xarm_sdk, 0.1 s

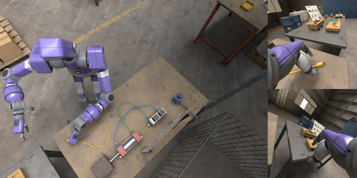R 531 -339 183, 41 0 -91, 91 0 41, 29, tips 15 17 124, 15 77 125, 6 44 74, -10 41 66. L 573 -62 64, -4 -44 -90, -99 15 -3, 36, tips 15 -10 125, 15 -79 126, 6 -44 74, -10 -40 66. Base. Camera 731 348 1404, -39 9 -92, 7 100 6
right.set_servo_cartesian([531.4, -338.7, 183.4, 156.0, 0.2, 90.0])
right.set_gripper_position(256)
right.move_thumb(15.0, 16.8, 124.3)
right.move_index(15.2, 77.5, 125.3)
right.move_middle(6.0, 43.8, 74.0)
right.move_ring(-9.8, 40.7, 65.6)
left.set_servo_cartesian([572.8, -61.7, 64.4, -178.3, -26.3, -99.3])
left.set_gripper_position(322)
left.move_thumb(15.3, -10.0, 124.7)
left.move_index(15.1, -78.9, 125.5)
left.move_middle(5.9, -43.9, 74.1)
left.move_ring(-10.3, -40.1, 66.0)
base.move(0.0, 0.0, 0.0)

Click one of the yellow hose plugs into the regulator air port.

right.set_servo_cartesian([531.3, -338.7, 183.4, 155.9, 0.1, 90.0])
right.set_gripper_position(255)
right.move_thumb(15.3, 16.4, 123.6)
right.move_index(15.2, 77.3, 125.3)
right.move_middle(6.0, 43.8, 74.2)
right.move_ring(-9.9, 40.6, 65.7)
left.set_servo_cartesian([573.5, -60.6, 51.4, -179.7, -26.4, -98.6])
left.set_gripper_position(215)
left.move_thumb(15.3, -19.0, 123.7)
left.move_index(16.1, -65.9, 123.5)
left.move_middle(5.9, -43.9, 73.1)
left.move_ring(-10.3, -40.1, 65.0)
base.move(-0.1, 0.2, 0.0)
